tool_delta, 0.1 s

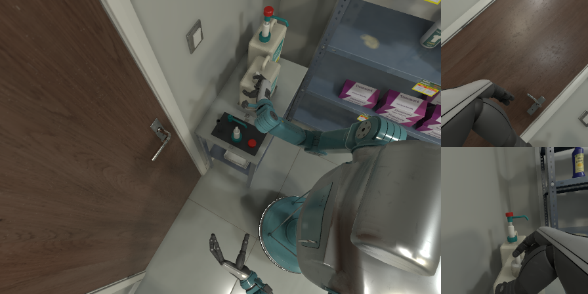R 74 818 580, -51 57 64, 62 -28 74, 36, tips 15 12 125, 15 82 126, 6 44 74. L -19 870 -11, -1 -7 100, 99 12 2, 96, tips 15 12 123, 21 -106 124, 4 -106 125. Base. Camera 1131, -6 93 35, 100 6 0

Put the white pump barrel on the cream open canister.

R471456512524479477500t500501500i500500500m500500500 L500500500 B500500500
